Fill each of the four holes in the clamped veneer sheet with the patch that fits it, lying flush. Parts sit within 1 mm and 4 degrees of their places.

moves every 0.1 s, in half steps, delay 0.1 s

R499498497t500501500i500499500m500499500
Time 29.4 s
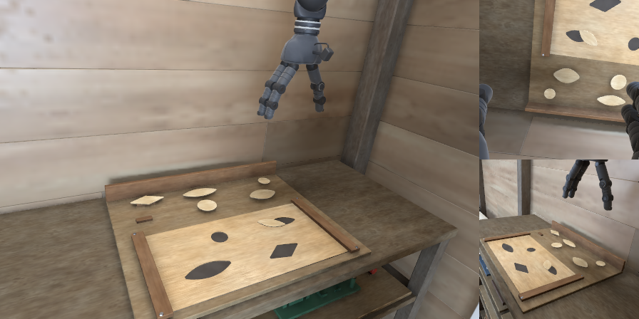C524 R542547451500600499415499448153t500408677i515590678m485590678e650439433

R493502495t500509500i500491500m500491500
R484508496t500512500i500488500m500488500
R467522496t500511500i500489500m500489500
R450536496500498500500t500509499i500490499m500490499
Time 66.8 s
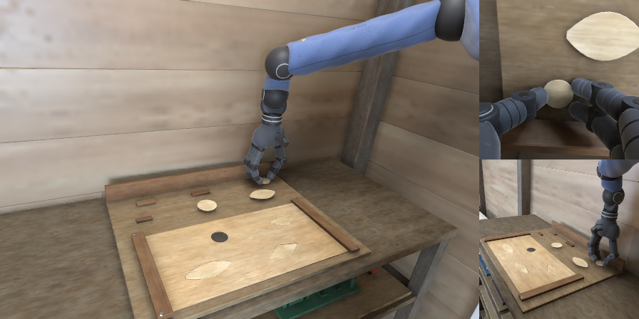C524 R532611478500600500411500454021t500478677i515521678m485521678e632483456

Rt500505500i500494500m500494500
Rt500503499i500498499m500498499
Rt500507498i500495498m500494498
Rt500510496i500492497m500492497
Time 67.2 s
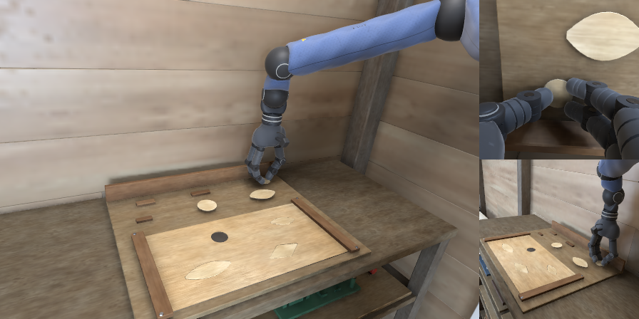C524 R532611478500600500411500454014t500481677i515517678m485517678e632483456

hold
Rt500510496
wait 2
R499494497
R499492497
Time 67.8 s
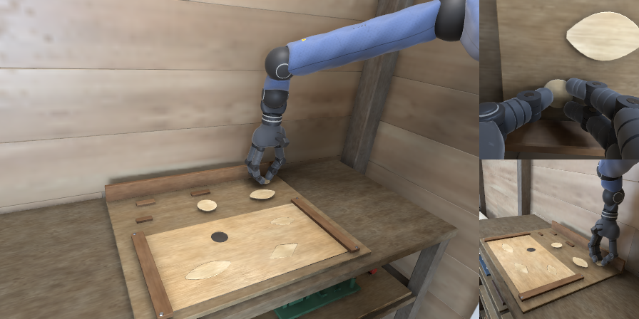C524 R532611478500600500411500454013t500481677i515517678m485517678e632483456

R499486497
R501480498
R499474497
R499474497
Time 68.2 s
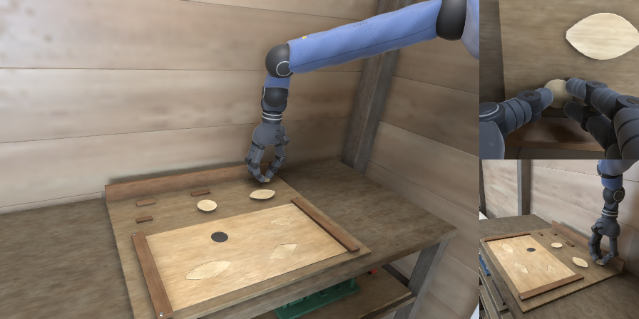C524 R532609478500600500411500454013t500481677i515517678m485517678e632481455

R499482497
hold
hold
R495494490
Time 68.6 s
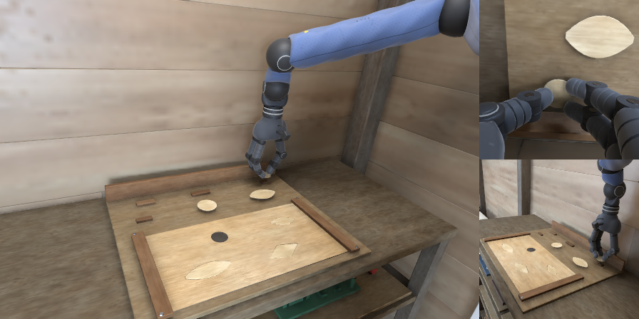C524 R532606478500600500411500454013t500481677i515517678m485517678e633480455

R489490479
R478488462
R470490444
R459494427e462496494
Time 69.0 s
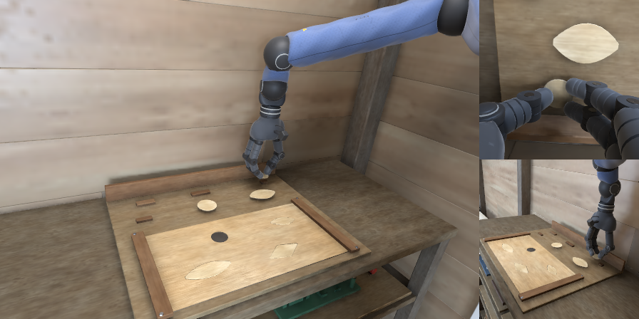C524 R528604471500600500411500454013t500481677i515517678m485517678e630480454

R450494415e454494491
R449496408
R449498406
R449498408500500500500
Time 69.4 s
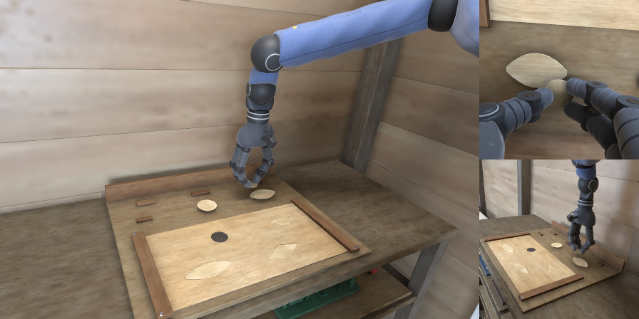C524 R517604453500600500411500454013t500481677i515517678m485517678e620479452

R446500410e441502487
R444500409e437502485
R448500406e437506485
R449502408e438508483
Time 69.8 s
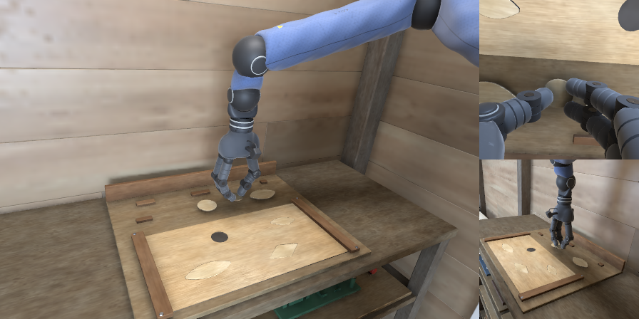C524 R506604433500600501411501454013t500481677i515517678m485517678e606478449

R450504411e439510481
R457504422e446512484
R464502435e454510485
R476502457
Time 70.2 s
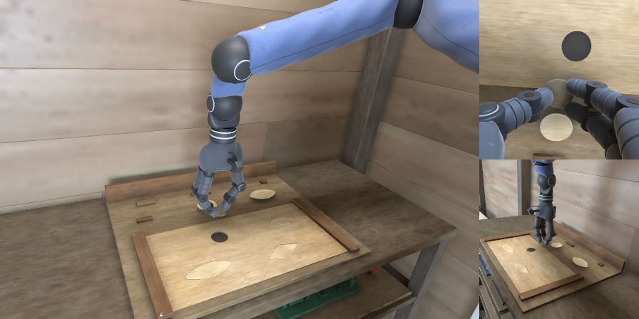C524 R496606416501600500411501454013t500481677i515517678m485517678e594479445

R486502474
R494500487
R498498495
hold
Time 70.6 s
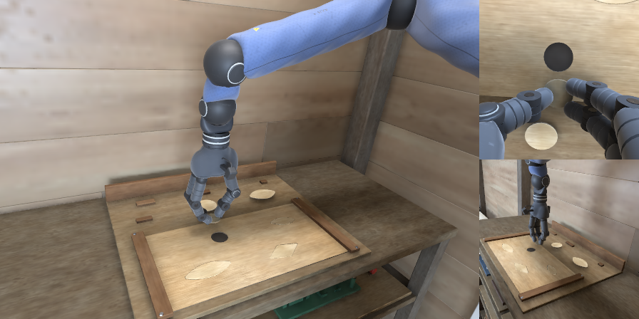C524 R495606414500600500411500454013t500481677i515517678m485517678e592480444

hold
R503498493t500509497i500493498
R506502485t500508497i500495498m500494498
R512506474t500506498m500495499
R517510466i500496499m500496499
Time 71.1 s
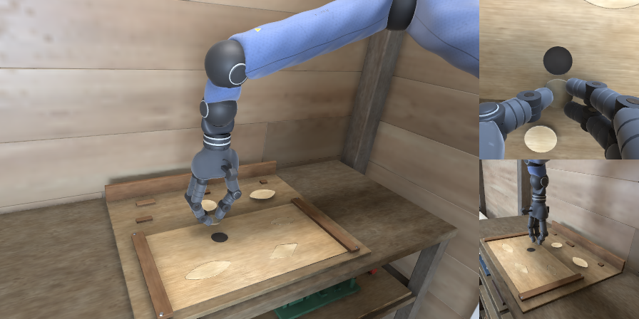C524 R496607411500600500411500454013t500481677i515517678m485517678e592481444

R518514462t500505498i500497499
R517518466m500497499
R512518474t500504499
R505514487
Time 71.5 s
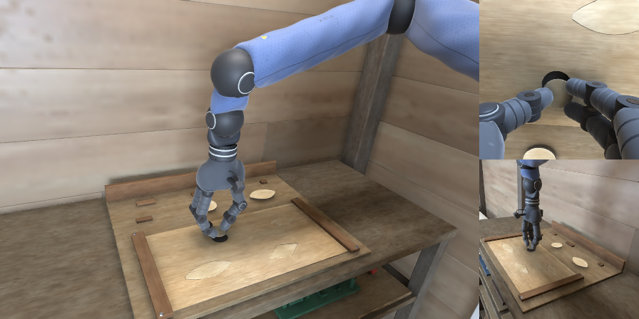C524 R500611405500600500411500454014t500481677i515517678m485517678e592483445

R500510494i500498499
R499506497m500498499e497504501
R499502497t500501499i500500499m500500499e498500499
Rt500497499i500505500m500504500
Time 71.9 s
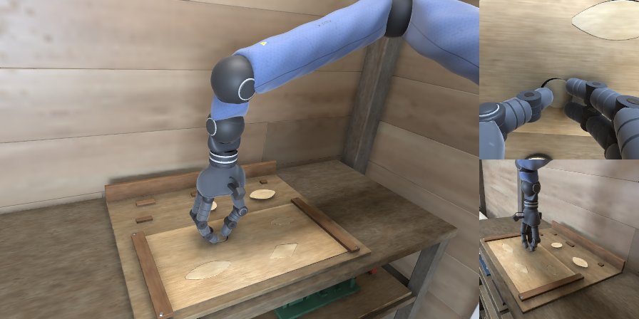C524 R500613404500600500411500454014t500481677i515517678m485517678e591484445

Rt500493499i500507500m500507500
Rt500493500i500508501m500508501
Rm500507500
Rm500506500
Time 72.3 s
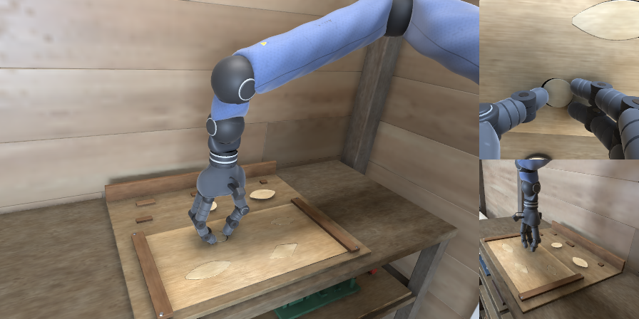C524 R500613404500600500411500454027t500474676i515523678m485523678e591484445

Ri500503500
Rm500501500
Rm500498500
Rm500500501
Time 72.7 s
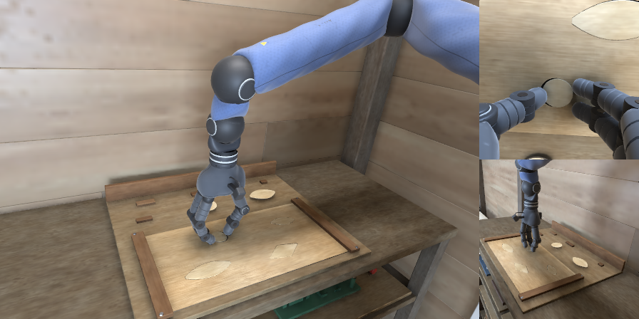C524 R500613404500600500411500454030t500474676i515526678m485526678e591484445

Rt500503499i500498500m500499500
hold
R503500499i500497500
R508498501t500498501i500500501m500499500
R513498505m500498500
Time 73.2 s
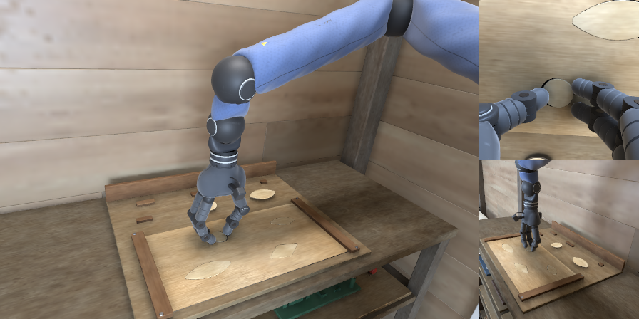C524 R501613405500600500411500454027t500476676i515524678m485525678e592484445

R511498504i500501500
R507498503m500499500
hold
R503498499
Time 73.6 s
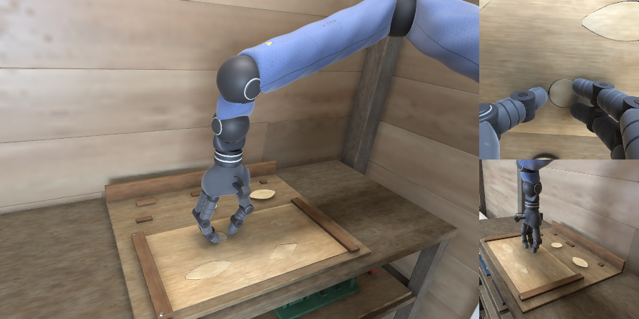C524 R502613406500600500411500454028t500474677i515524678m485524678e594484446

hold
hold
hold
R501490498
R501478496
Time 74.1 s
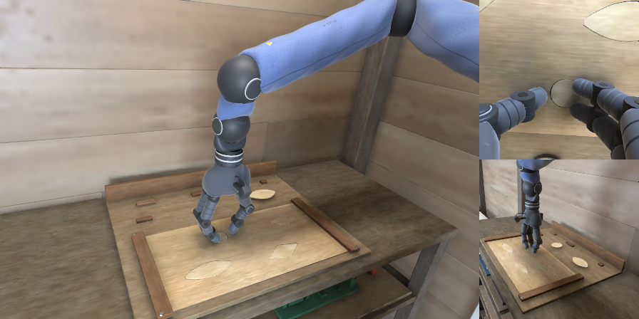C524 R503612406500600500411500454028t500474677i515524678m485524678e594483446

R504458495500498500500
R509442493t500496500i500504500m500505500e519464494
R519424488t500487500i500513500m500513500e530452494
R528414483500498500500t500480500i500520500m500521500e537446492
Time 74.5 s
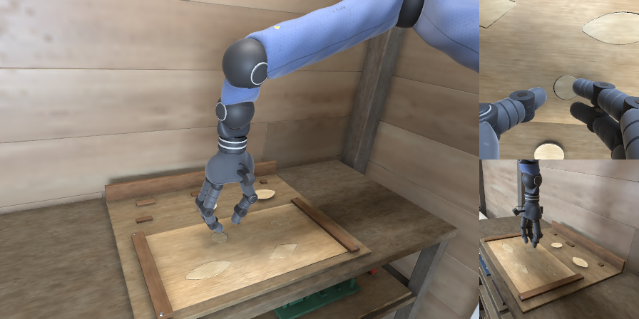C524 R505601405500600500412500453036t500470677i515528678m485528678e599475445

R535410481t500483500i500517500
R539414480i500511500
R537426482501498498500
R530442483e532448482
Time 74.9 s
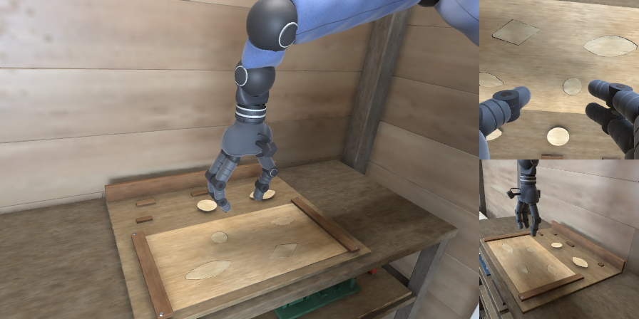C524 R513583401499600501412500452069t500454677i515545678m485545678e608464443

R520462486e522446476
R512476490e513460481
R505488493e507482492
Re504496500
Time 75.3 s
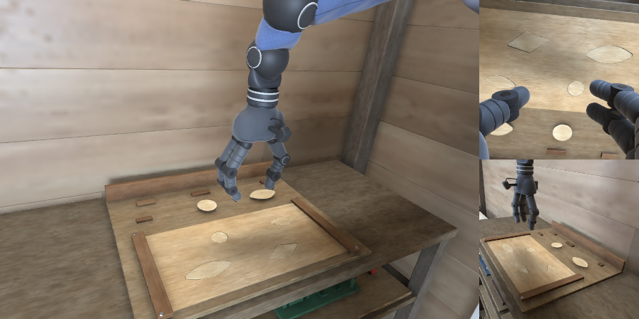C524 R516577399500600501413500451070t500453677i515545678m485545678e612455439

hold
hold
hold
hold
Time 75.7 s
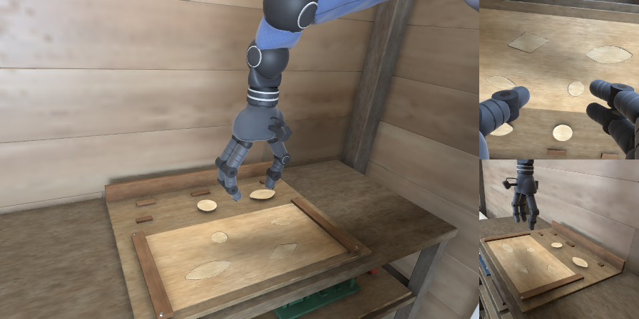C524 R516578399500600500413500451070t500453677i515545678m485545678e612455439

hold
hold
hold
hold
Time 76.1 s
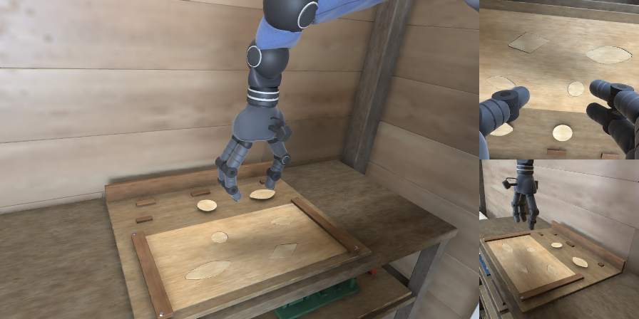C524 R516578399500600500413500451070t500453677i515545678m485545678e612455439

hold
hold
hold
hold
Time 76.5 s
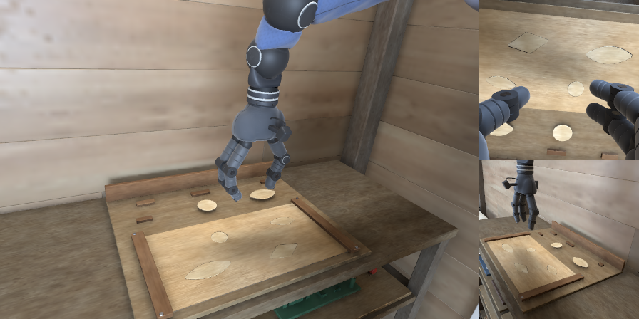C524 R516578399500600500413500451070t500453677i515545678m485545678e612455439

done
